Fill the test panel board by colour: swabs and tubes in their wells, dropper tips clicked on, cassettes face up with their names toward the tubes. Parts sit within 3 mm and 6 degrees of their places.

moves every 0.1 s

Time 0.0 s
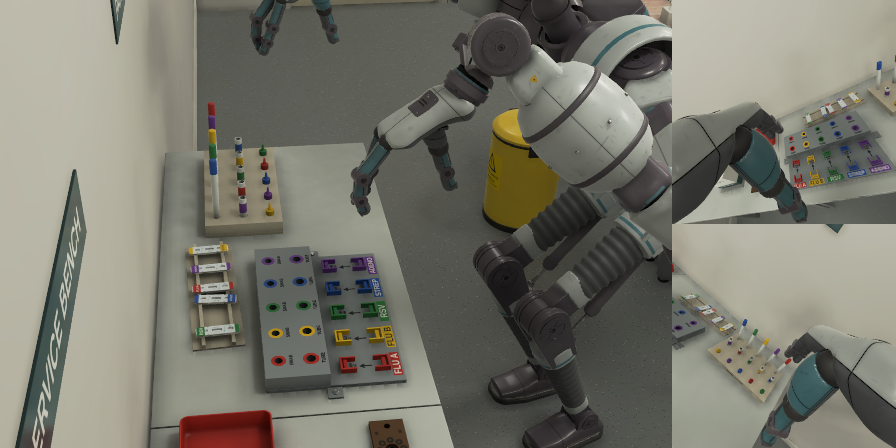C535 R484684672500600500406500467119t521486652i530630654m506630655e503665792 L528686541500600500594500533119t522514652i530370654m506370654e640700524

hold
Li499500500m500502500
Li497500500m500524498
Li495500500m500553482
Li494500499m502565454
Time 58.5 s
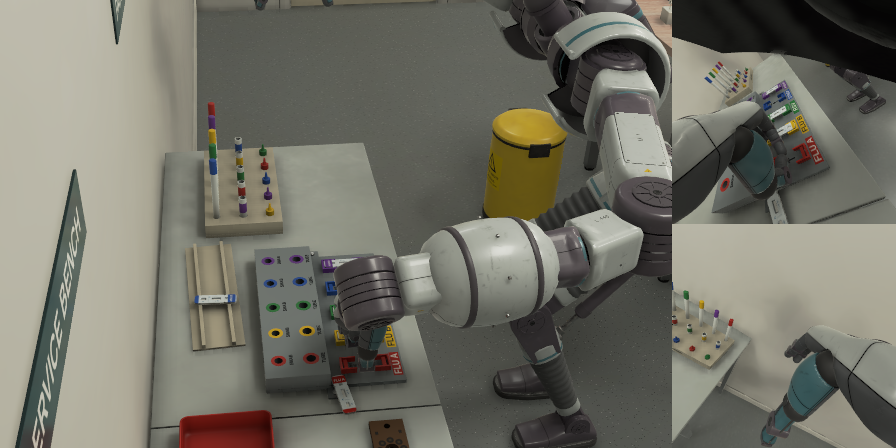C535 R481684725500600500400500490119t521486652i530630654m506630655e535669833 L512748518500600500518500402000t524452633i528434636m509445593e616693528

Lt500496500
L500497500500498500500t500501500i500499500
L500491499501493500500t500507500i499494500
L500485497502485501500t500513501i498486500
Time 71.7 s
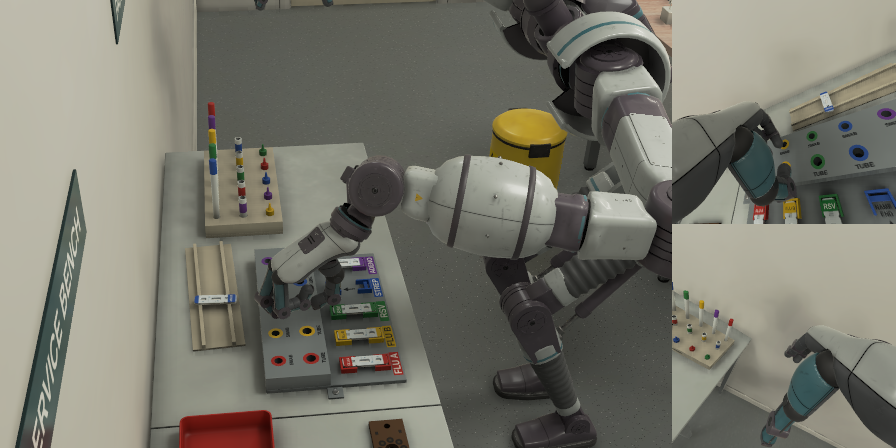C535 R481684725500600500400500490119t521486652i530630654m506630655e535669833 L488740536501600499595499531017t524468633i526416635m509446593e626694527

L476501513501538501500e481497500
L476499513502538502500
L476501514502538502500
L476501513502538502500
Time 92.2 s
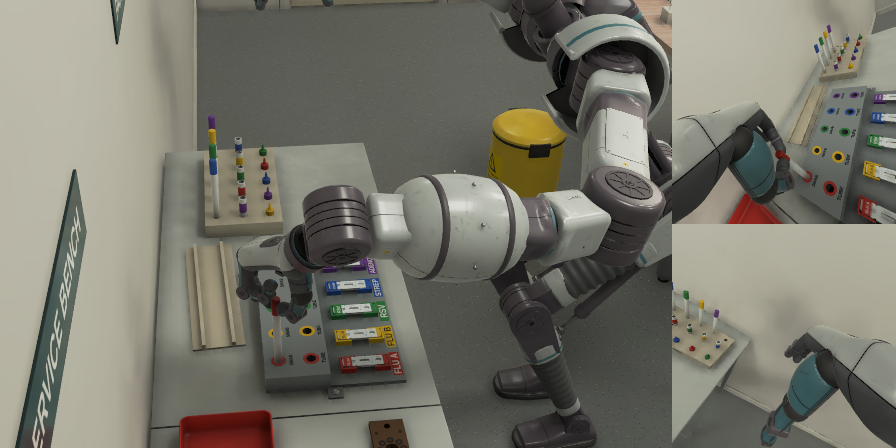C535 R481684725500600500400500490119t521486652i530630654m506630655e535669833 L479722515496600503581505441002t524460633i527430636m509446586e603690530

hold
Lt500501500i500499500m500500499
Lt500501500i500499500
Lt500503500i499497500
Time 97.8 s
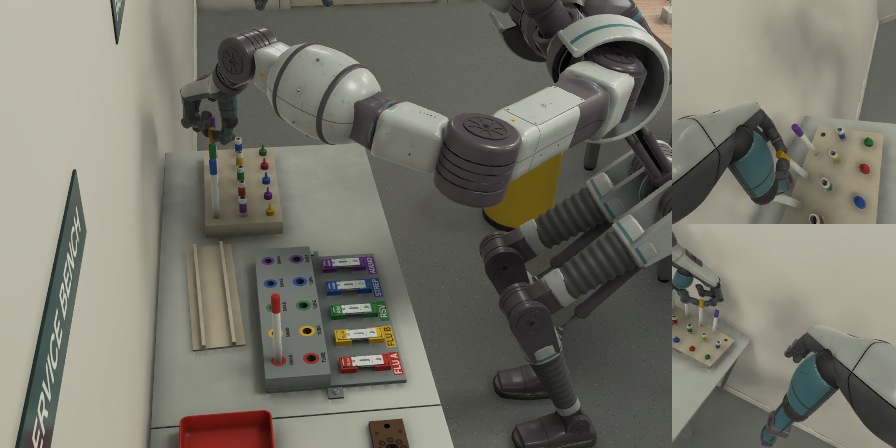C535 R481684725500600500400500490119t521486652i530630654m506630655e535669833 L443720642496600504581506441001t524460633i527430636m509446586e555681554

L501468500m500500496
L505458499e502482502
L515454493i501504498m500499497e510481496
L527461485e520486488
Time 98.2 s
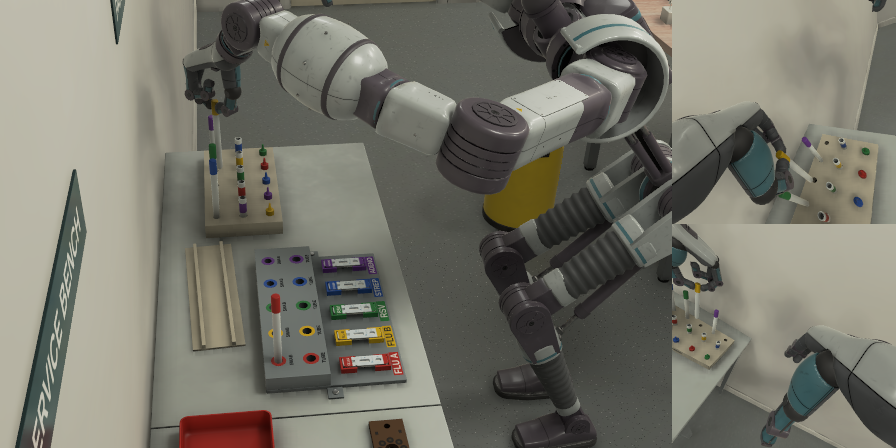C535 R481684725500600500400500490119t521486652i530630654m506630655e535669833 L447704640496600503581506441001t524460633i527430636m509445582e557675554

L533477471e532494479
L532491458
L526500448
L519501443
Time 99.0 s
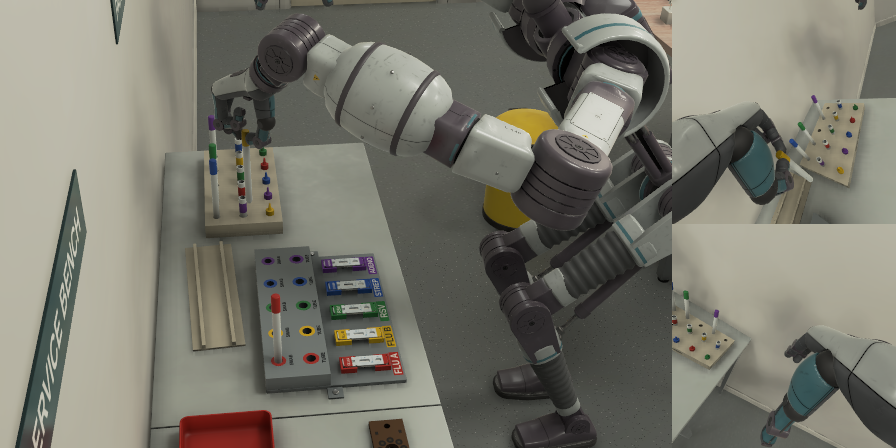C535 R481684725500600500400500490119t521486652i530630654m506630655e535669833 L463700598495600504581506441002t524460633i527430635m509445581e583679538

L510500442e522506491
L511501442e521504492
L511500442e520504493
L511500442e518504494
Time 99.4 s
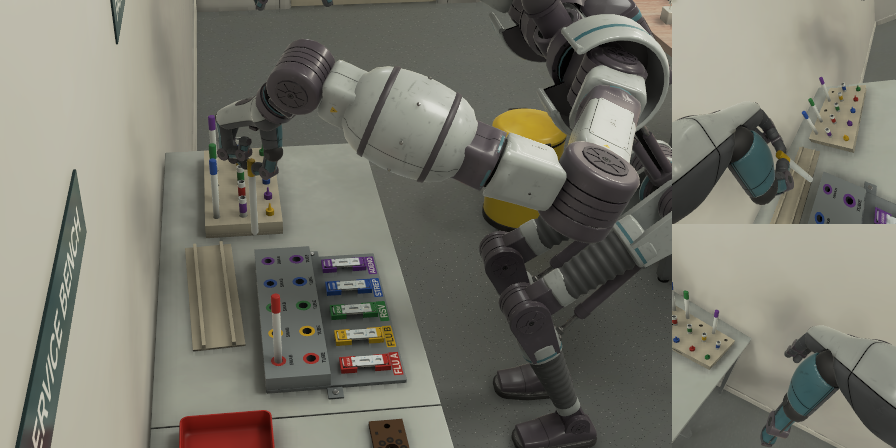C535 R481684725500600500400500490119t521486652i530630654m506630655e535669833 L467700574495600504581506441002t524460633i527430635m509445581e592682534

L511501443e516504495
L512505443e513503496
L513511444e513504496
L513515445
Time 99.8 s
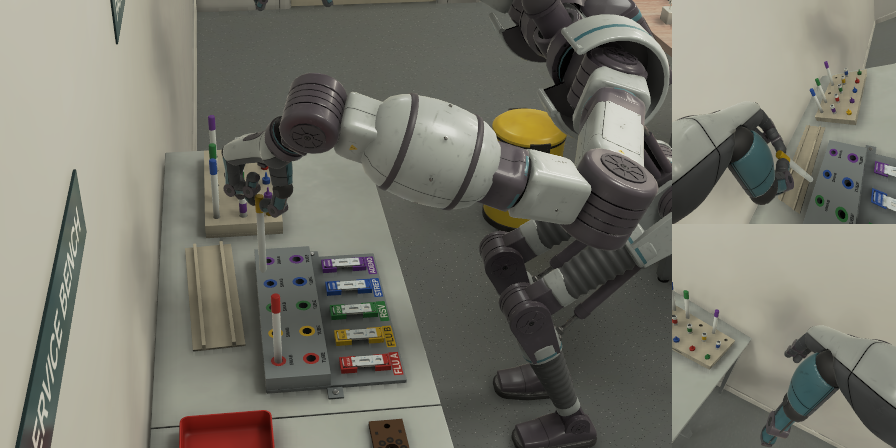C535 R481684725500600500400500490119t521486652i530630654m506630655e535669833 L472703550496600504581506441002t524460633i527430635m509445581e599684532

L514519448499500500500
L515523451
L512521462
L508515474
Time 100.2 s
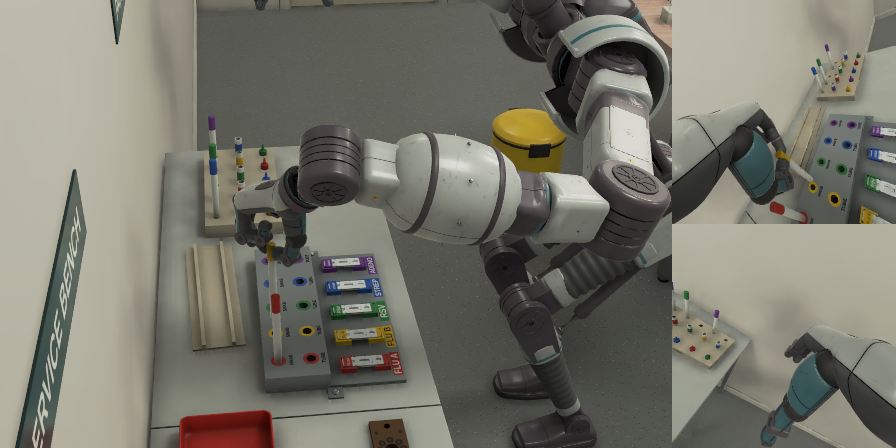C535 R481684725500600500400500490119t521486652i530630654m506630655e535669833 L477711532495600503581506441002t524460633i527430635m509445581e604688530

L503507488
L501503497
hold
hold
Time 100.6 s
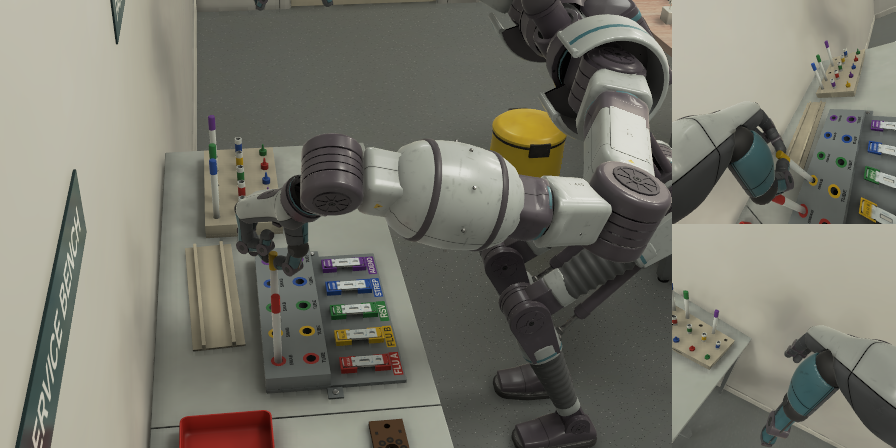C535 R481684725500600500400500490119t521486652i530630654m506630655e535669833 L477713530495600503581505441002t524460633i527430635m509445581e604688530

L499503500500500499500
L499507500
L499510501t502497499m500500499
L500511500
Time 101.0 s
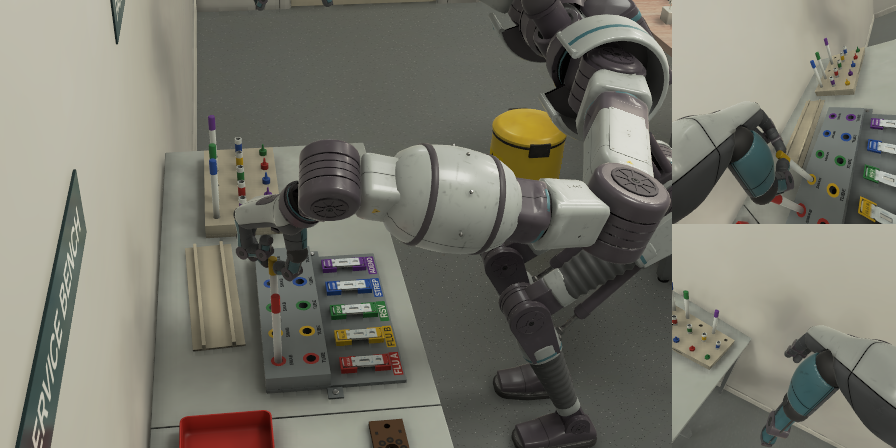C535 R481684725500600500400500490119t521486652i530630654m506630655e535669833 L477716531496600503581505441002t525460633i527430635m509445581e604689530

L500512500
L500513500
L500513500e503500499
L500510500
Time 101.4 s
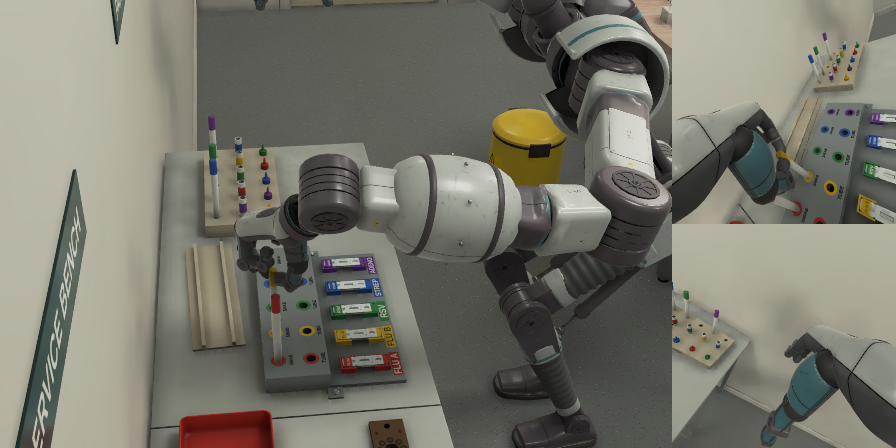C535 R481684725500600500400500490119t521486652i530630654m506630655e535669833 L477721530496600503581505441002t525460633i527430635m509445581e605690530

L500505500
hold
hold
Lt500497499
Lt500498500i500502499m500500501
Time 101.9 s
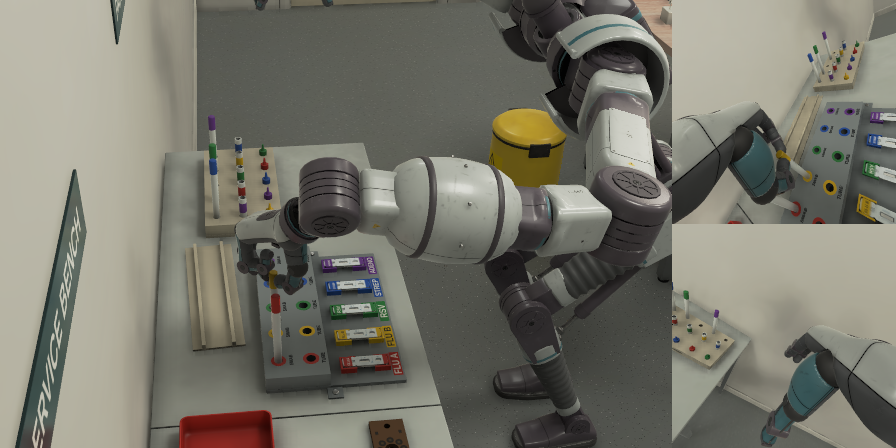C535 R481684725500600500400500490119t521486652i530630654m506630655e535669833 L477722530496600503581505441002t525460633i528430635m509445581e605690530

Lm500500503
Lm500501504
Li500501499m500501504
Lt500499500m500500503
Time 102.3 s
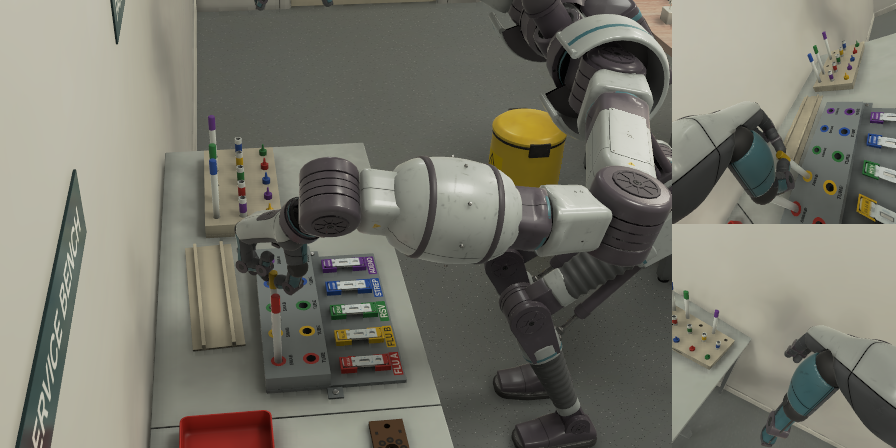C535 R481684725500600500400500490119t521486652i530630654m506630655e535669833 L477722530496600503581505441002t525460633i527430636m509446585e605690530

Li500501500m500500502
Li500501500m500500499
Lt500501500i500501500m500500498
Li500500499
Lt500501500i500499500
Lt500501500i500498500
Lt500504500i499496500
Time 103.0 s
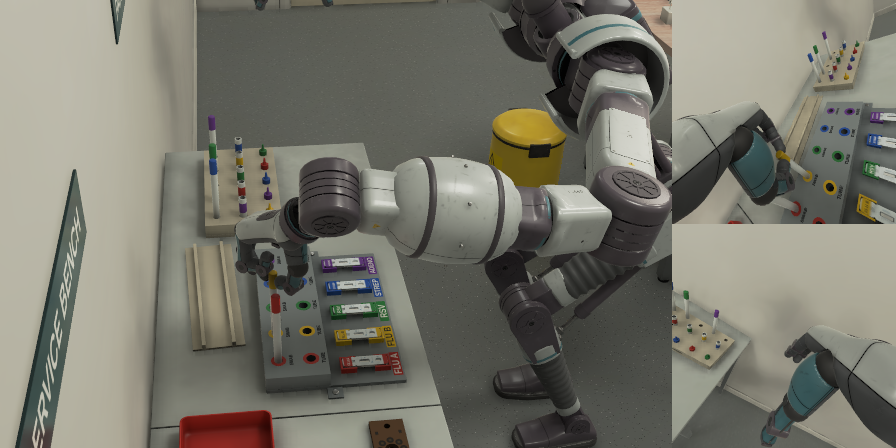C535 R481684725500600500400500490119t521486652i530630654m506630655e535669833 L477722530496600503581505441005t524462634i527428636m509446584e605690530

Lt500506500i499492500m500500503
Lt500508500i499489500m500500505
Lt500505500m500500506
Lt500501500m500500505
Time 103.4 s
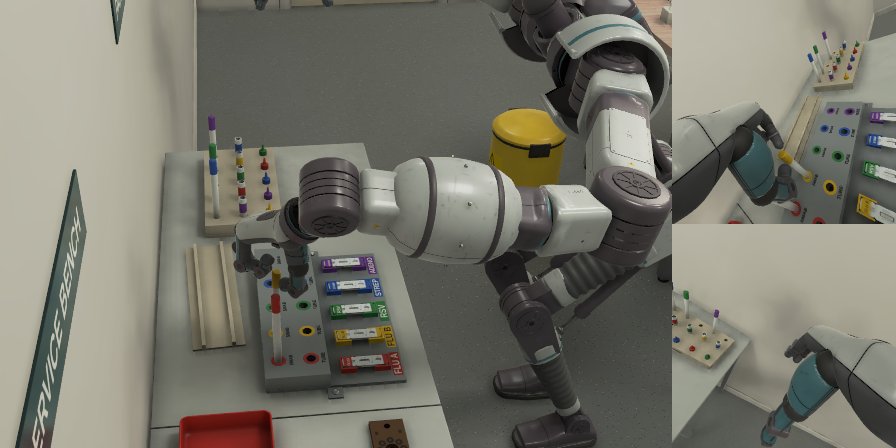C535 R481684725500600500400500490119t521486652i530630654m506630655e535669833 L477722530496600503581505441018t524469633i526417636m509446590e605690530

Lt500498500
L500499500
L500491500m500500501
L500481499
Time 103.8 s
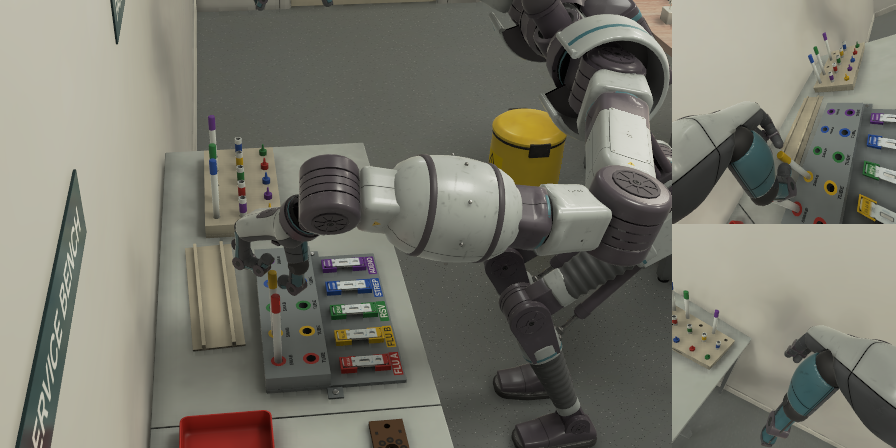C535 R481684725500600500400500490119t521486652i530630654m506630655e535669833 L477719530496600503581505441016t524467633i526416636m509446592e605689530

L501469496
L501464490
L503473476
L505490464500500500500e491494503
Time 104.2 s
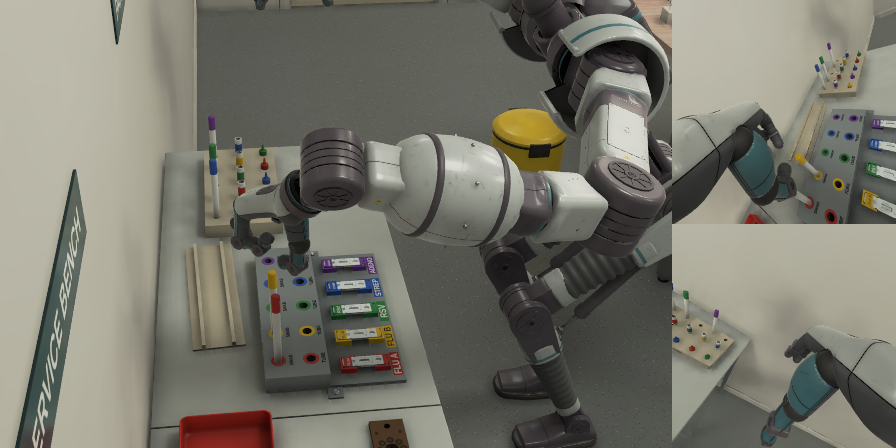C535 R481684726500600500400500490119t521486652i530630654m506630655e535669833 L478708524496600503581505441016t524467633i526416636m509446593e602687531

L504507468e496498500
L502514481
L501512493
hold
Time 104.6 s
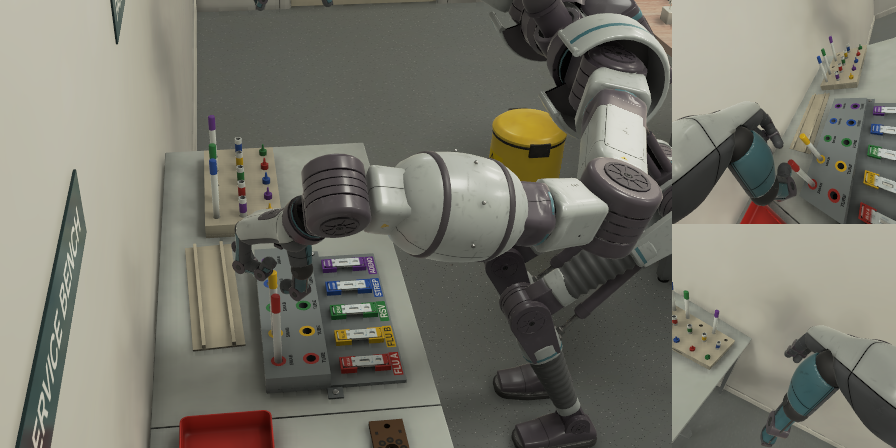C535 R481684725500600500400500490119t521486652i530630654m506630655e535669833 L478712516496600504581505441016t524467633i526416636m509446593e601687531

hold
hold
hold
L500508499
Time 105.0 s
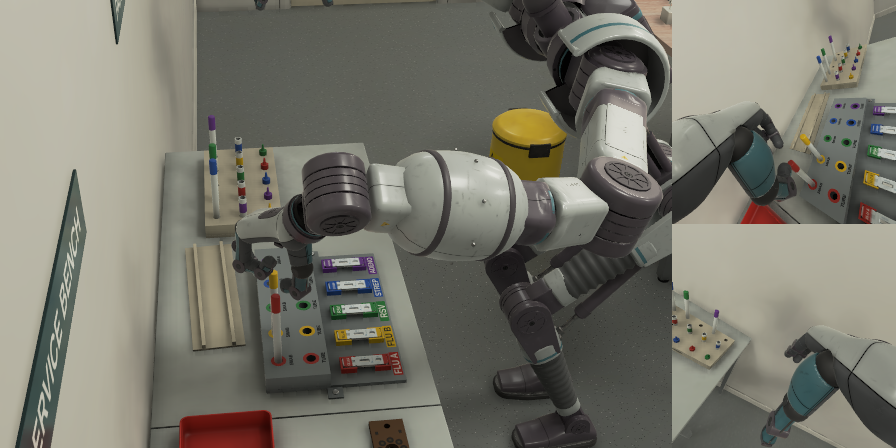C535 R481684725500600500400500490119t521486652i530630654m506630655e535669833 L479711516496600503581505441016t524467633i526416636m509446593e601687531

L500516499
L500521499
L500519499
L500516499
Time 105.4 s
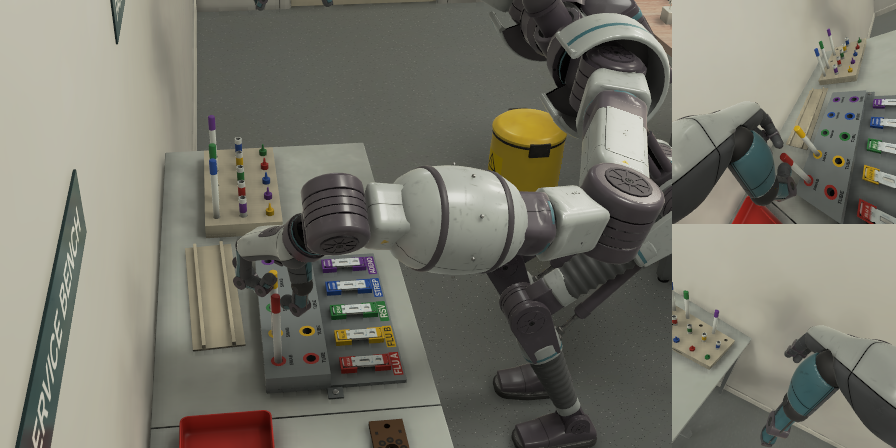C535 R481684725500600500400500490119t521486652i530630654m506630655e535669833 L478719516496600503581505441016t524467633i526416636m509446593e602689530

L500511500
L500506500
hold
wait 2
Lt500497500i500504500
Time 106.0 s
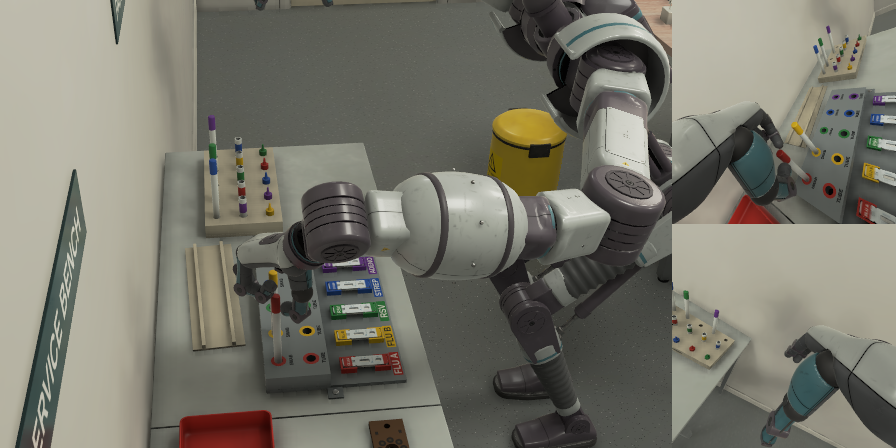C535 R481684725500600500400500490119t521486652i530630654m506630655e535669833 L478722516496600503581505441016t524467633i526416636m509446593e603690530

Lt500495500i500506500
hold
Li501506500
Li501506500
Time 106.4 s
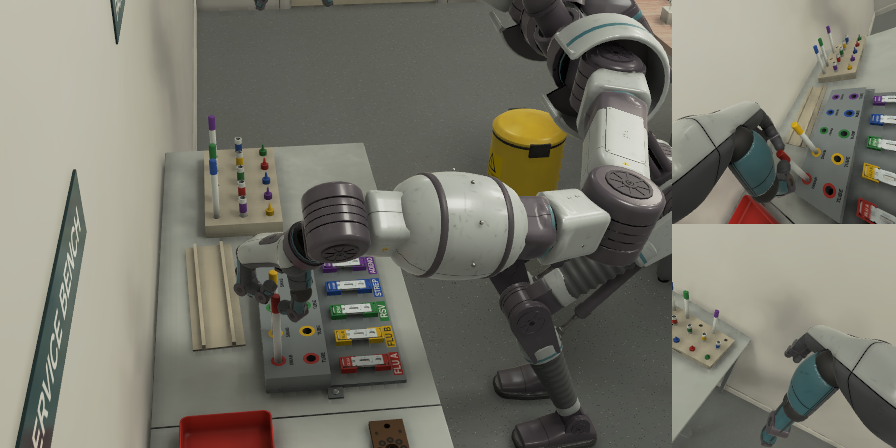C535 R481684725500600500400500490119t521486652i530630654m506630655e535669833 L478722516496600503581505441007t524462634i526424636m509446593e603690530

Lt500498500i501506500
Lt500498500i501506500
Lt500496500i501506500
Lt500495500i501506500
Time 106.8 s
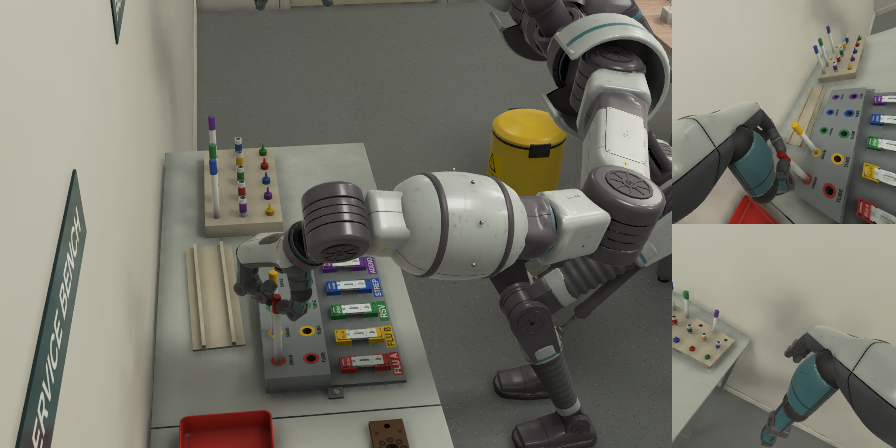C535 R481684725500600500400500490119t521486652i530630654m506630655e535669833 L478721516496600503581505441002t524461634i528431636m509446593e603690530

Lt500498499i500501499
Lt500497497i500502497m500500496
Li500503497
Lt501495498i501505498m500500496
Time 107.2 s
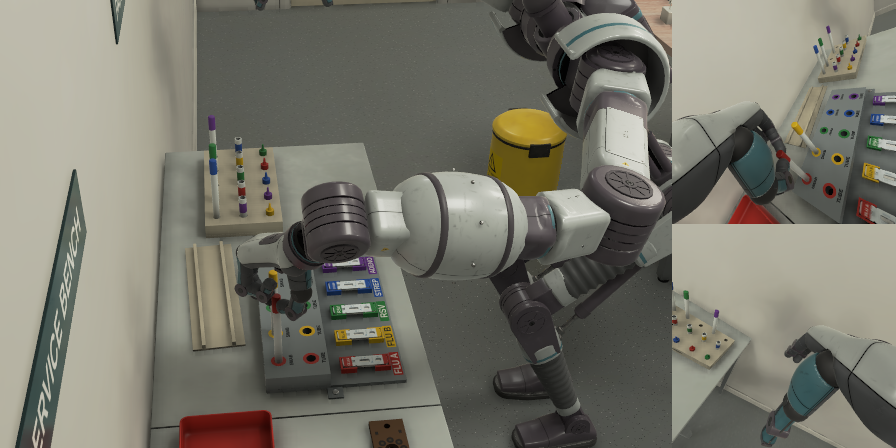C535 R481684725500600500400500490119t521486652i530630654m506630655e535669833 L478722516496600503581505441001t524460633i527431635m509446589e603690530

Lm500500496
hold
Lm500500496
hold
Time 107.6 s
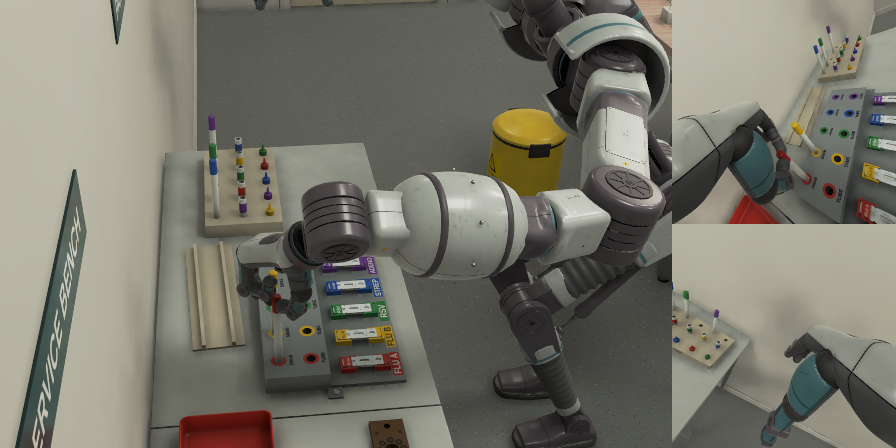C535 R481684725500600500400500490119t521486652i530630654m506630655e535669833 L478722516496600503581505441001t524460633i528431636m509446584e603690530

L501500499m500500496
L501499498
L501499497
L501499497
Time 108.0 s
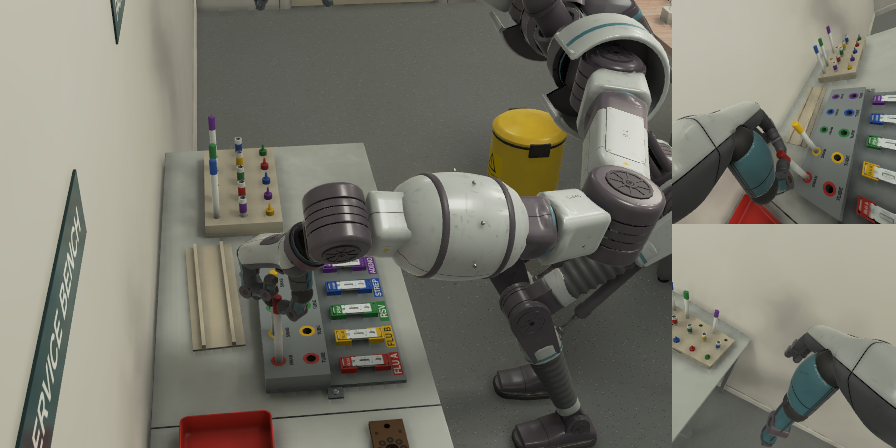C535 R481684725500600500400500490119t521486652i530630654m506630655e535669833 L479721515496600503581505441001t524460633i528431636m509446581e603690530

L501500498
L500501499
L500501499
hold
hold
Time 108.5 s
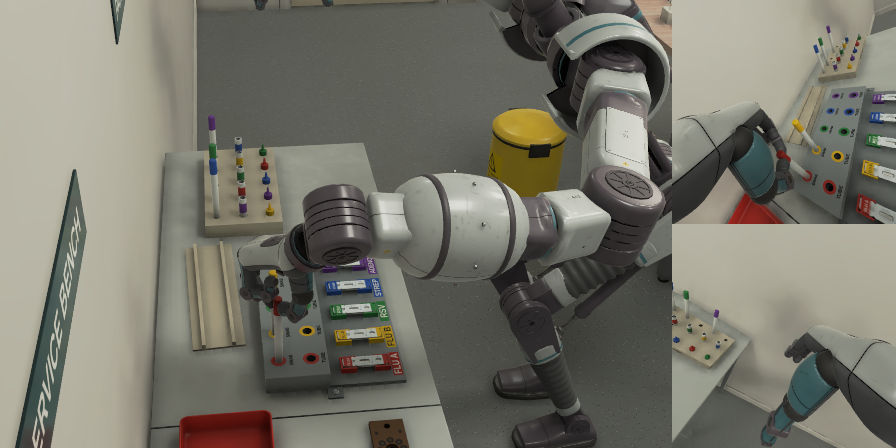C535 R481684725500600500400500490119t521486652i530630654m506630655e535669833 L479722514496600503581505441001t524460633i528431636m509446581e603690530

hold
Lt501496499m500499500
Lt501497499i500503498m500499501
Li500503499m500500503
Lm500501504
Lt500497499i500502499m500501504
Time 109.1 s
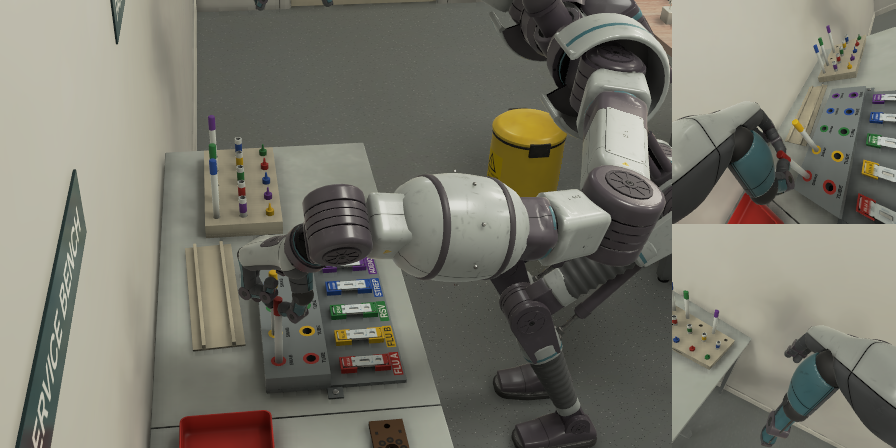C535 R481684725500600500400500490119t521486652i530630654m506630655e535669833 L479722514496600503581505441002t524460634i527431636m509446584e603690530

Lm500500503
Lt500498499i500502499
Lt500499500i500501500m500500499
Lt501500500i500500501m500500498
Lt500501500i500499500
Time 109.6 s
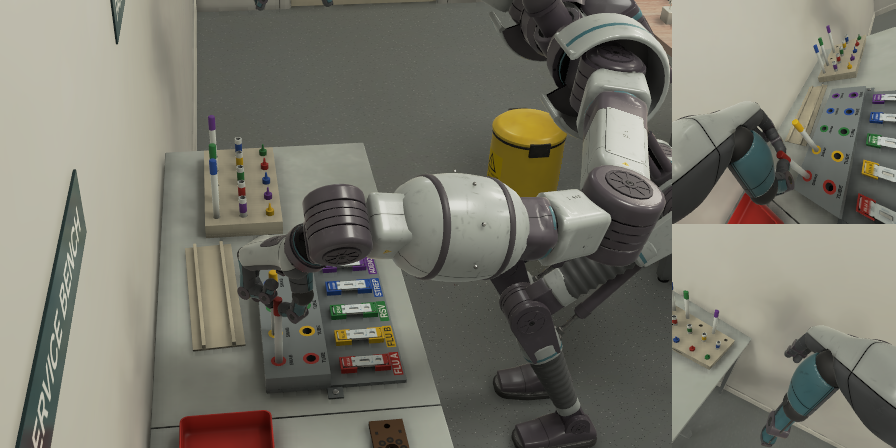C535 R481684725500600500400500490119t521486652i530630654m506630655e535669833 L479721514496600503581505441002t524461634i527430636m509446585e603690530

hold
Lt500501499i500499499
Lt500503499i499497499
Lt500506499i499491499m500500502
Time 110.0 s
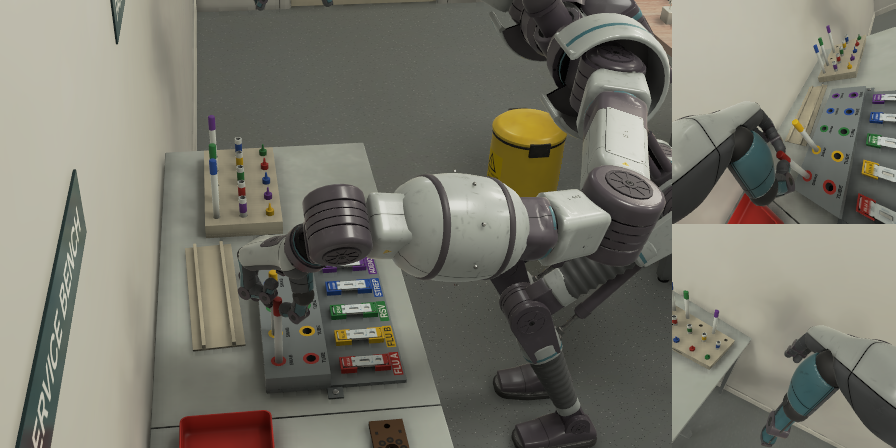C535 R481684725500600500400500490119t521486652i530630654m506630655e535669833 L479722514496600503581505441007t524463633i527427635m509446585e603690530

Lt500508500i499488500m500500505
Li499491500m500500506
Lt500502501m500500505
Lt500499500
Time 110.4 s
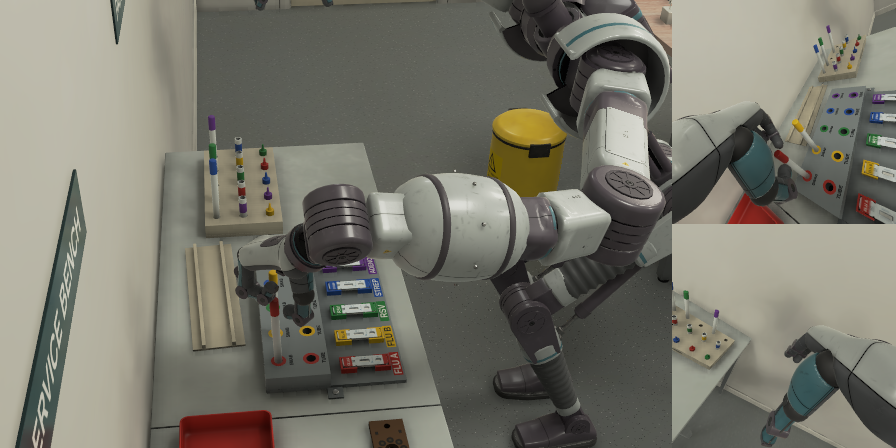C535 R481684725500600500400500490119t521486652i530630654m506630655e535669833 L479722514496600503581505441018t524470633i526417635m509446591e603690530

L500498500t500497500
L500489500t500498500m499500501
L499478503
L495470515m500500501e497490501
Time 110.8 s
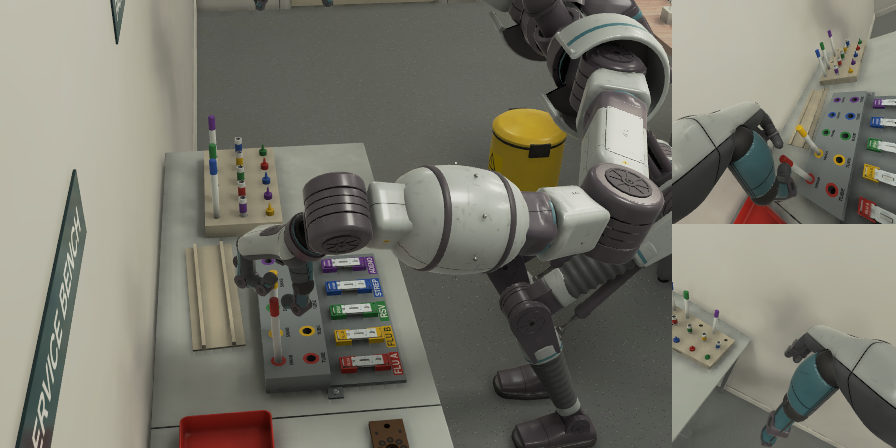C535 R481684725500600500400500490119t521486652i530630654m506630655e535669833 L479716515496600503581505441016t524468633i526416635m508446593e602689530

L491470529e496490501
L486478542e496493501
L484490550e495498501
L482498553e495499501
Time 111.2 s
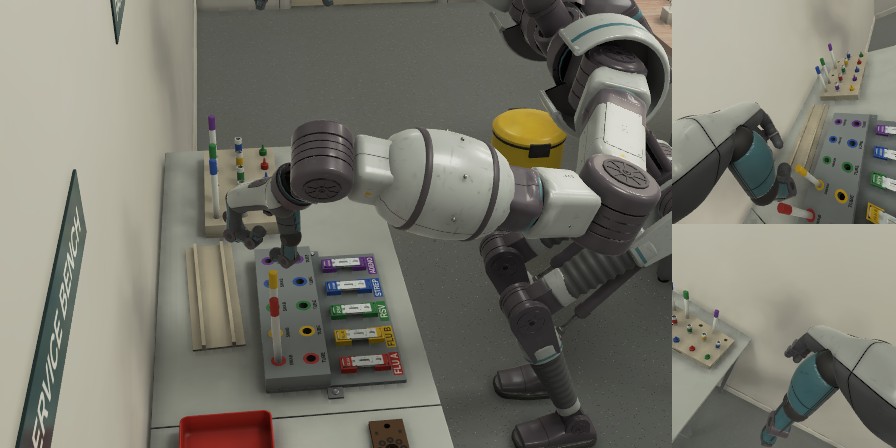C535 R481684725500600500400500490119t521486652i530630654m506630655e535669833 L474708533496600503581505441016t524467633i526416635m509446593e600686531

L482501553e493499502
L483500554e491498502
L483500554e488498503
L482499554500500501500e486498504
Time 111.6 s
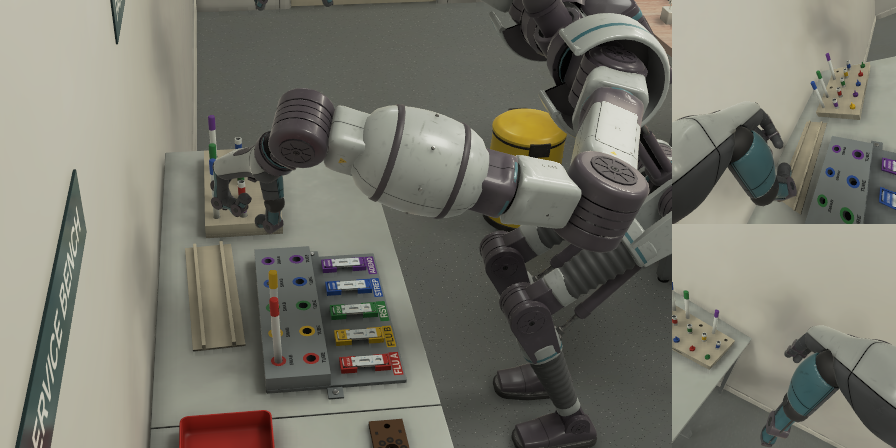C535 R481684725500600500400500490119t521486652i530630654m506630655e535669833 L467708556496600503581504441016t524467633i526416635m509446593e596685532

L482500554e484497505
L483500554e483497507
L483500554e481495508
L483500553e478495508
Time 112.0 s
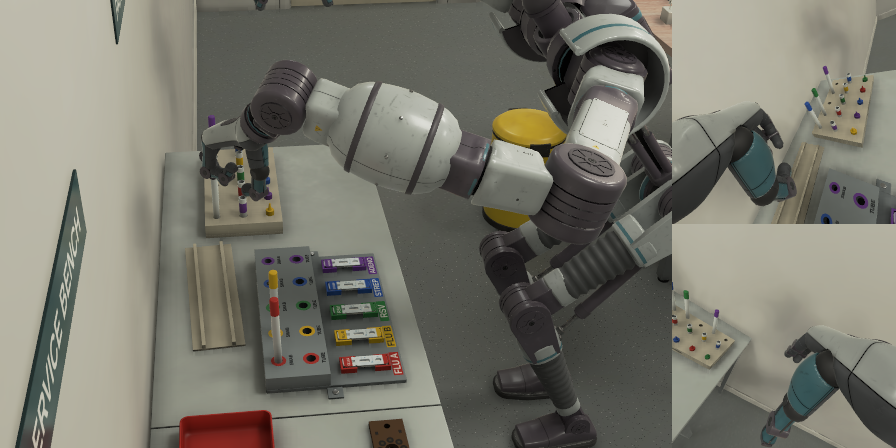C535 R481684725500600500400500490119t521486652i530630654m506630655e535669833 L460708578496600502581505441016t524467633i526416635m509446593e589684535

L482500554e476494510
L482500554e475493511
L483502554
L483502553
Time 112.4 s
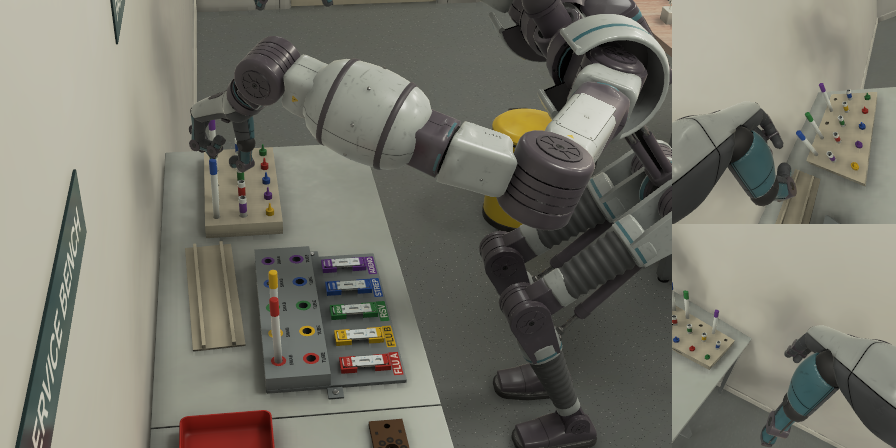C535 R481684725500600500400500490119t521486652i530630654m506630655e535669833 L453709600496600502581505441016t524467633i526416635m509446593e578681540

L483504553e472495515
L483506553e472494516
L483507552e472495517
L486507543e476497515
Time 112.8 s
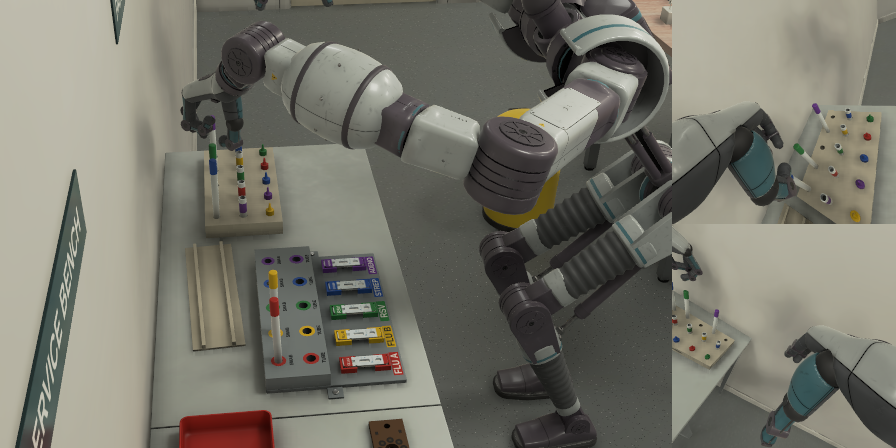C535 R481684725500600500400500490119t521486652i530630654m506630655e535669833 L447711622496600503581505441016t524467633i526416635m509446593e566679547

L490504531
L495502516
hold
hold
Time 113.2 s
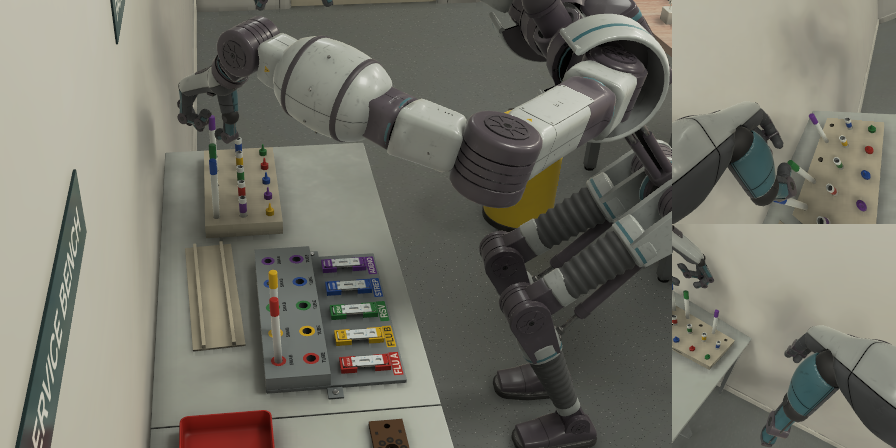C535 R481684725500600500400500490119t521486652i530630654m506630655e535669833 L445712628496600503581505441016t524467633i526416635m509446593e561678550

hold
L500506500t500499500i500502500
L500513500t500495500i500505500
L500519500
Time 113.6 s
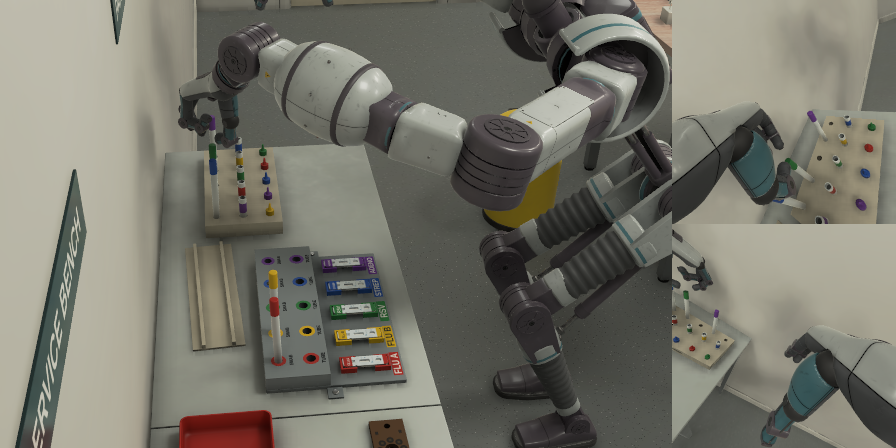C535 R481684725500600500400500490119t521486652i530630654m506630655e535669833 L445715628496600503581505441011t524465633i526420635m509446593e561679550

L500521500i501505500
L500519499i501505500
L500514499t500499500i501505500e502504498
L500507500t500498500i500505500e500500500
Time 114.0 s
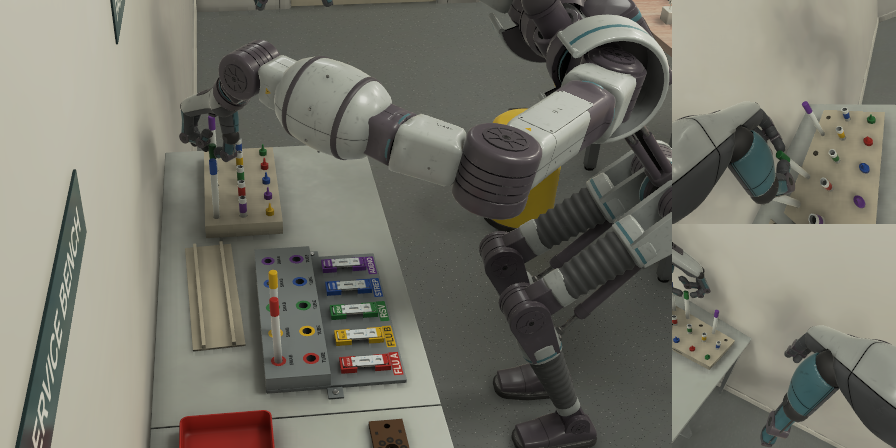C535 R481684725500600500400500490119t521486652i530630654m506630655e535669833 L445722628496600503581505441005t524462633i527426635m509446593e562683549

Lt500497500i500505500e500500500
Lt500496500i501505500
Lt500495500i501505500
Lt500499499i500501499m500500499
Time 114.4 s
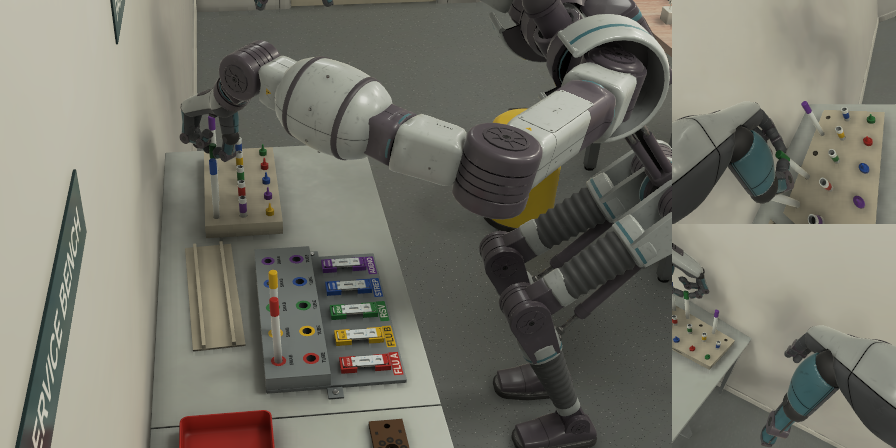C535 R481684725500600500400500490119t521486652i530630654m506630655e535669833 L445722628496600503581505441001t524459634i527430637m509446593e562683549

Lt500497498i500503498m500500496
L500499500
L500492500t501495498i501504498m500500496
L500483500m500500496
